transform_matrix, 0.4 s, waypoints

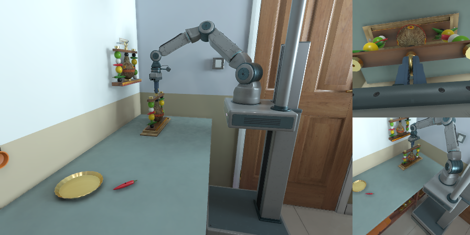R 620 -106 253, 0 0 -100, 6 100 0, 6. Base. Camera 265 1097 434, 17 -94 -28, -98 -18 1
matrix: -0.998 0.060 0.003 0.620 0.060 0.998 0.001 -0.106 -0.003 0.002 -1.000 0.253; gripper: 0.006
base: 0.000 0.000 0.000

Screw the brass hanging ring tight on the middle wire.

matrix: -0.557 0.831 0.001 0.621 0.831 0.557 0.001 -0.106 0.000 0.001 -1.000 0.253; gripper: 0.000
